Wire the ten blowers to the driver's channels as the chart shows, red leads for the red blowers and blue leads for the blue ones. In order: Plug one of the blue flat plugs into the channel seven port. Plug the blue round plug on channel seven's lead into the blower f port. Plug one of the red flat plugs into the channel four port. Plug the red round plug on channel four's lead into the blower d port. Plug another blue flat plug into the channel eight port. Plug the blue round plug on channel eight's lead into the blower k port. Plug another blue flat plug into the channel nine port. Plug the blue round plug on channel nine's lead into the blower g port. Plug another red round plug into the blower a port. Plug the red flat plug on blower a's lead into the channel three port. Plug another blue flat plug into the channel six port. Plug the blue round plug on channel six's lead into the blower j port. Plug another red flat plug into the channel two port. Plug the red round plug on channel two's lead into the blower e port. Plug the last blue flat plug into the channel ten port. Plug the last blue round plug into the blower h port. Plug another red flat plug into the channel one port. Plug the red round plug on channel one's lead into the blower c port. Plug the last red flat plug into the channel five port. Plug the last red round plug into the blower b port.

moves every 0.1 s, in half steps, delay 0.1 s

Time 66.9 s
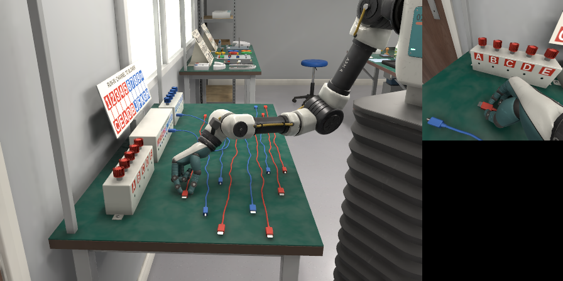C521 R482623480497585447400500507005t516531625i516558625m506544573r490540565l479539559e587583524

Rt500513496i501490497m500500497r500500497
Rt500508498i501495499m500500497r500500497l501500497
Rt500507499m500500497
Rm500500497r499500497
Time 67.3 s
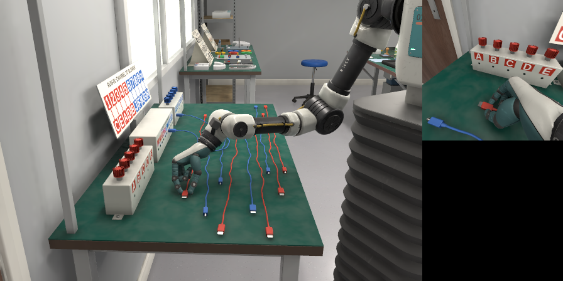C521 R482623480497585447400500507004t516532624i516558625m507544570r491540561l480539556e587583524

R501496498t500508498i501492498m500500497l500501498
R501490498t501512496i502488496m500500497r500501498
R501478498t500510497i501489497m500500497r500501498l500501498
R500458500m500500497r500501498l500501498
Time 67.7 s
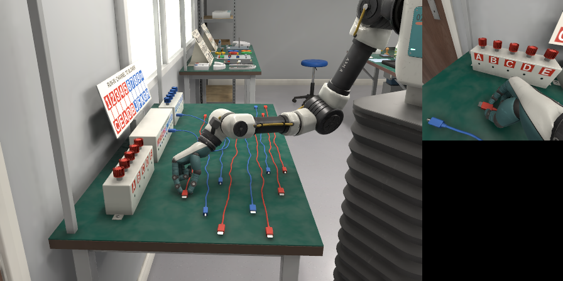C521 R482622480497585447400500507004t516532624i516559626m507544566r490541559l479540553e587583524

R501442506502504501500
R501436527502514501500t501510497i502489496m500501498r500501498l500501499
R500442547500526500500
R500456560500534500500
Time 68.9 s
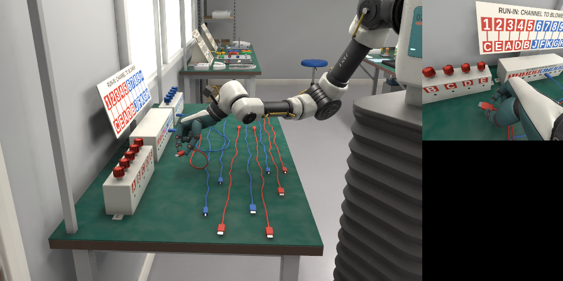C521 R480605513466585459423500564004t515532624i516558625m507545563r490543556l478541551e592578543

R499498564503538500500
R497496563501538498500i502489496
R496496564500538500500
R496496564502538501500
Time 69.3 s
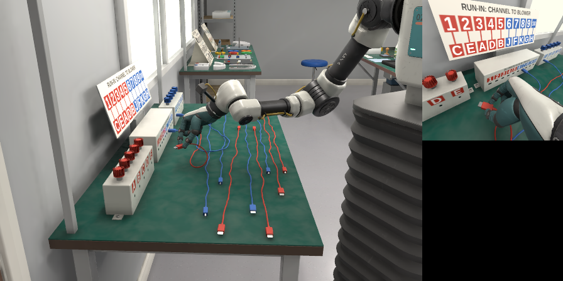C521 R479605528456585471444500583004t515532624i516558626m507545563r490543556l478541551e591575546

R499496564503538500500
R497496563501538498500
R497498563500538500500
R493500565502538501500
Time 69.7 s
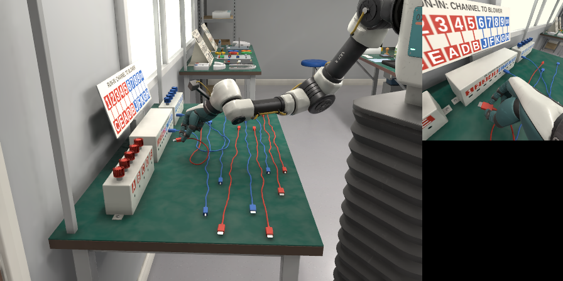C521 R478605543450585484469499595004t515532624i516558625m507545563r490543556l478541551e588573548

R493502565503538500500
R489506563501538498500
R485512558500534500500
R479522547500528500500
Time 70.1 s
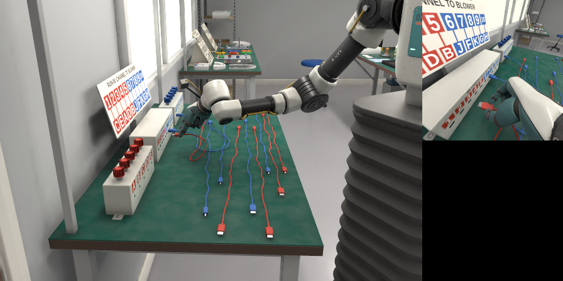C521 R475607558448585499496499600004t515532624i516558625m507545563r490543556l478541551e582572546

R475528534500520500500t502511497i502490497
R479526516
R485520503503502500500t502514495i502487495
Rt501511497i501489496
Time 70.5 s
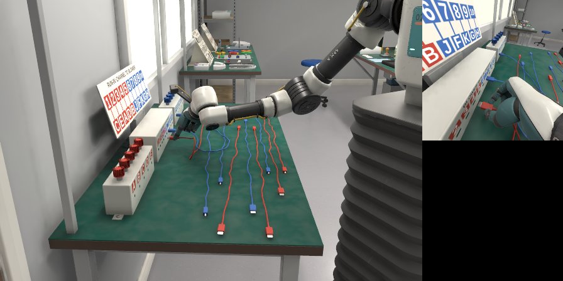C521 R470613564448586505508499600004t516532624i517558626m507545563r490543556l478541551e575572540

R500500497t501510497i501490496
hold
R503496500
hold
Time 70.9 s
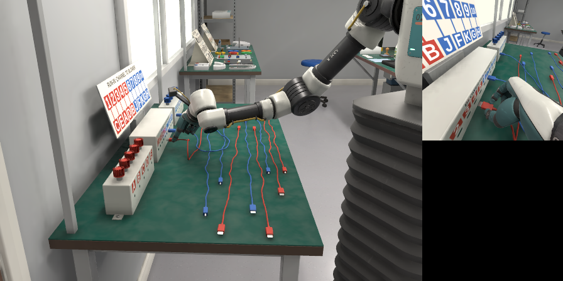C521 R470614564449586506508498600004t516532624i516558625m507545563r490543556l478541551e573572537

hold
hold
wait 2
R500496500500498503500
R499498502501498506500
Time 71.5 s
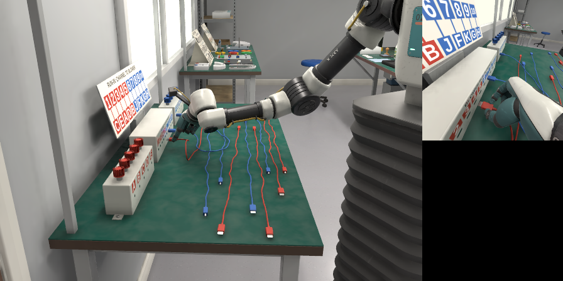C521 R470614564448585506508498600004t516532624i516558625m507545563r490543556l478541551e574572538

R496498502499498504500
R493496499
R490494499
R490496499
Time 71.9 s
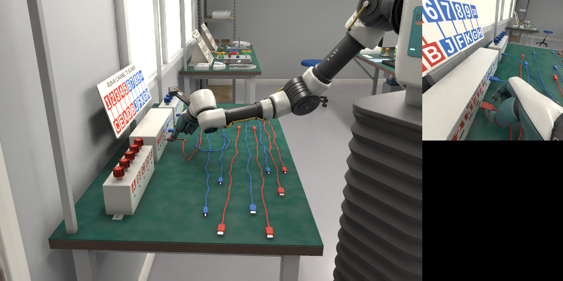C521 R468614564446584505507499600004t516532624i516558625m507545563r490543556l478541551e573572538

R491496498497504500500
R493494496496506502500
R494496498496506502500t502512496i502488496
Rt502514496i502485495
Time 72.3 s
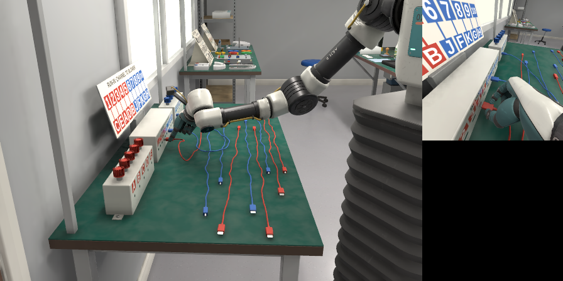C521 R466614564446584505510501600004t515533624i516559625m507545563r490543556l478541551e571571536

R497496497500500500500t503516495i503483494
R497496497t503518494i503481493
Rt504520493i504479491
Rt504525490i505474488
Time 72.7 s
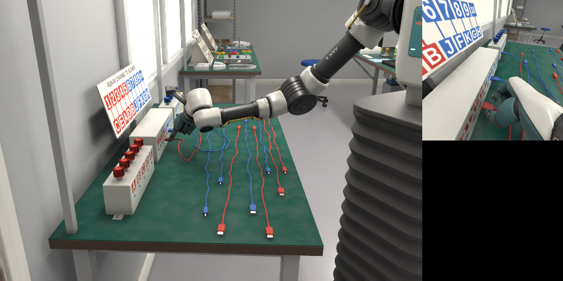C521 R466614564447584505510501599003t515533624i516559625m507545563r490543556l478541551e570571536

R494496498497502500500t505529487i506470485
R490496497494506501500t505530487
R488496495495510503500
R485496493496512502500i506469484
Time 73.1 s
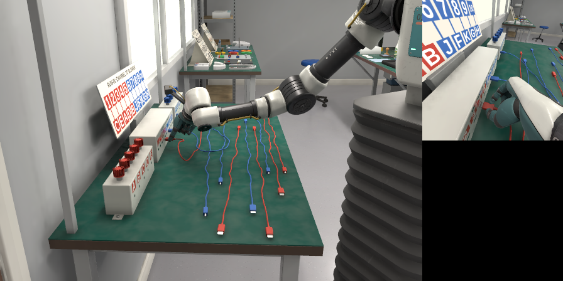C521 R466614565447585504514503599002t514534624i516558625m507545563r490543556l478541551e569570535

R482496493497512500500
R481496492499510502500
R482498493500502503500
R485498496500494503500t510528487
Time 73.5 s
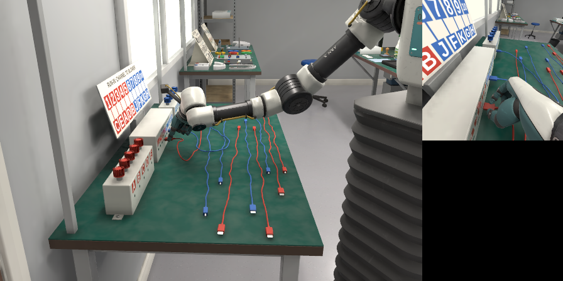C521 R465614564447585508522504597002t511535623i516559625m507545563r490543556l478541551e565569531

hold
R487498497499496502500
hold
R487498494t512528488i506470485
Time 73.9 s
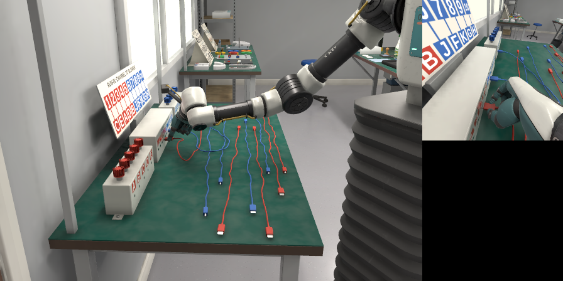C521 R465614565447585506519504598002t511535623i516559625m507545563r490543556l478541551e565569531

Rt507525490i505471486
R495498496499502502500t506520493i504477490
R503498497499506502500t504513496i503484494
R503498497t502505499i500494498
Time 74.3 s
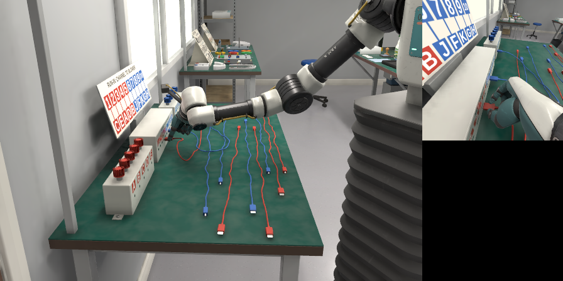C521 R465614565447585507520505598002t511535623i517559626m507545563r490543556l478541551e565569532

R500496497500502500500t500499500i499501500
Rt500497500i499503500
Rt500497500i499504500
hold
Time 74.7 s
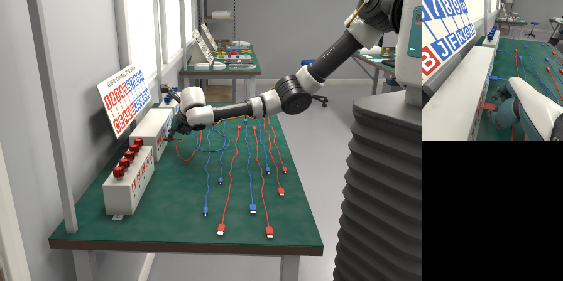C521 R465614564448585507522505597006t511532623i516562626m507545563r490543556l478541551e565569532

Rm500500501r500500501
Rt502499501m500500502r500499502l500499504
R504496498t503499501m500499507r500498506l500499503
R511496499t503499501m500499504r500499503l501497504
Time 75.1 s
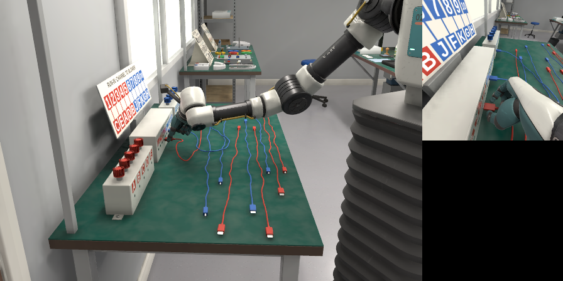C521 R465614564447585508522505597009t512530624i515564626m507545564r490542557l478541553e565569531

R518496497502498501500t502499500m499499507r500498506l501499504
R521498500503492503500m499500505r500499505l501499504
R521502500505488504500t501499500m500500505r500499505
R518502500505484504500r500500502l500500502
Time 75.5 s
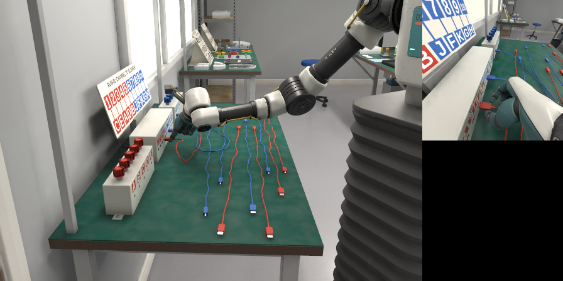C521 R468614564446584507518504598010t514529624i515564626m506544572r490540564l479539558e569570534

R511502499505484504500m500500502r500500501
R506500499505486504500
R504500498503490503500
hold
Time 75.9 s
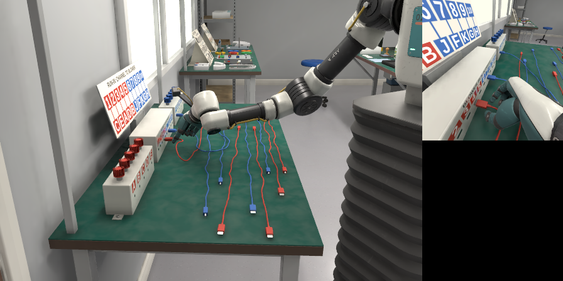C521 R470615564444582504508501600010t515529624i515564626m506544574r490540566l478539559e575572539

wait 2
Rt501505500i501493500
hold
Rt500505500i501493499
Rt500504500i501493499
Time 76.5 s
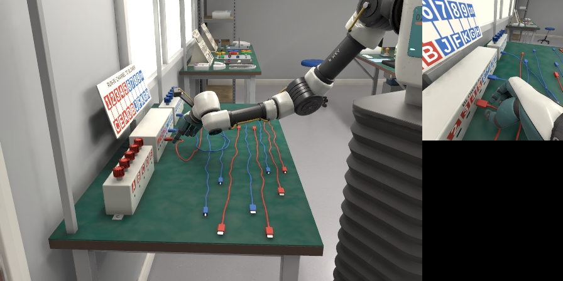C521 R470615564443582503507501600004t515532624i516560626m506544574r490540566l478539559e576572540

Rt500504500
Rt500504500i500496500
Rt500504500i500496500
Rt500504500i501496500
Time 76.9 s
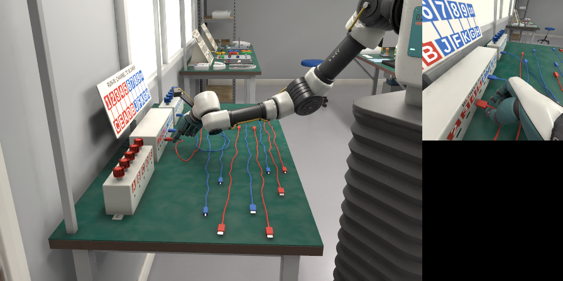C521 R470615564443582503507501600000t515536624i516554625m506544574r490540566l478539559e576572540

Rt500505500i501495499
Rt500506499i501494498
Rt500507499
Rt500507499
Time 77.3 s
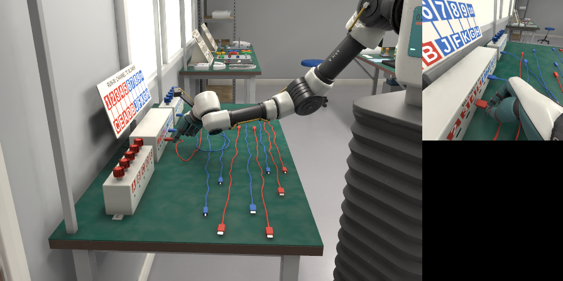C521 R470615564443582503507501600000t515539625i517552626m506544574r490540566l478539559e576572540

Rt500505498m500500499
Rt500505498i501494498m500500497r500500498l501501498
Rr500500497
Rm500500497l501500497
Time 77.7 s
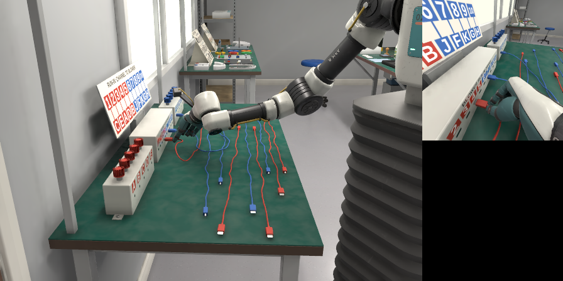C521 R470615564443582503507501600000t515541625i517552626m506544573r490540566l479539559e576572540

Rm500500497r500500497l500500498
Rr500501498l500500498
Rm500500498r500501498
Rt500507498i501493498r500501498l500501499
R497494497i501492498m500500498r500501498l500501498
R493494496m500500498r500501498
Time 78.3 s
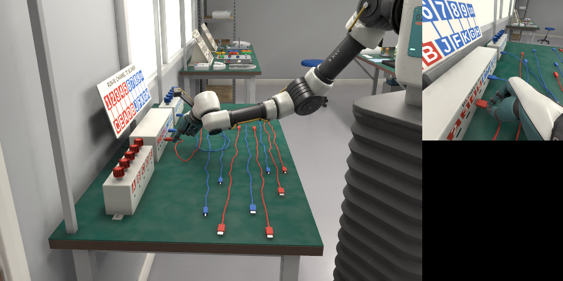C521 R470615564443582503507501600000t515541625i517552626m506544568r490541561l479540555e576572540

R488494495t501508497i502492497m500500498r500501498
R484494494t502509497i502490497m500501498r500501498l500500498
R481494492t502510497i502488496m500501497r500501498l500501498
R478494492t502511496i502486495r500501498
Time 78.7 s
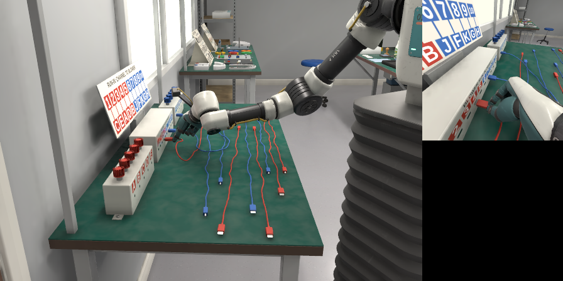C521 R469615564444583504508500600000t514542624i517552626m506544566r490542559l478541553e575572538

Rt503512495i503485494m500500498
Rt503514495i503484494l500500499
Rr499500499
hold
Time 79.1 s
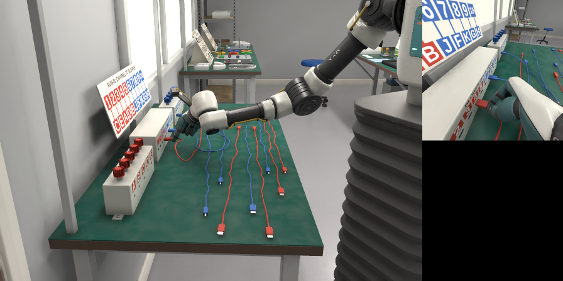C521 R468615564444583504508500600000t514543624i518552626m506545563r490543557l478542552e573572537

Ri500484493
hold
R490490494t501513495i500485494
R503492497t503508497i502489496m500501499
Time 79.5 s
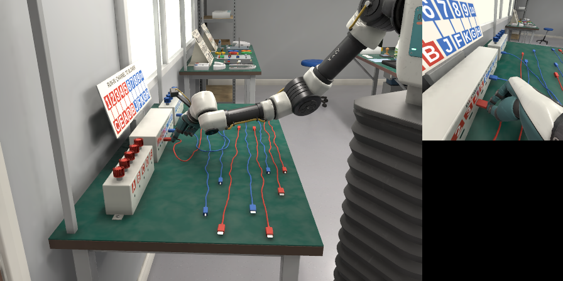C521 R468615564444583504508500600000t513543624i517552626m506545563r489543556l478541551e573572537

R506492499t503506498i502490497m500501500
Rt502499500i500498499m500499504r500499504l501498502
Rt502492500i499507500m500498508r501496506l501499505
Rt501489500i498512500m500499507r501498505l501498505
